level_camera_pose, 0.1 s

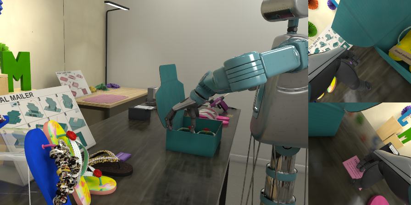R 237 418 1582, 5 100 1, -100 5 -2, 36, tips 15 22 124, 21 73 125, 4 72 125. L 122 302 1053, 1 100 3, 93 0 -36, 70, tips 15 -5 124, 21 -90 126, 4 -89 125. Base. Camera 1337, 1 19 98, 100 -4 0
R559604646505600501400505498036t500500500i500500500m500500500 L530575513501600503593500464070t500500500i500500500m500500500 B500500500

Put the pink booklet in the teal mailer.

R572605638507600501400507494035i499499500 L522576504500600501593500464070
